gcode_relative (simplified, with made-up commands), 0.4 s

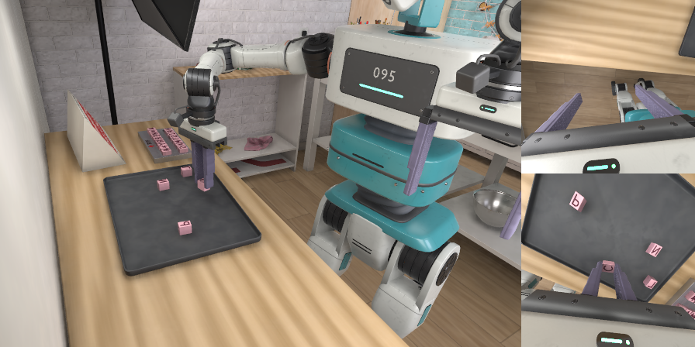R 360 -323 55, -3 0 -100, 12 -99 0, 27. L 290 241 255, 0 0 -100, 4 -100 0, 128. Base. Camera 810 375 530, -60 -64 -48, -75 66 6

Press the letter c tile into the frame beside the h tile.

T1 G91 G1 X-16.8 Y-60.4 Z20.9 A0.0 B0.0 C9.9 S0.7
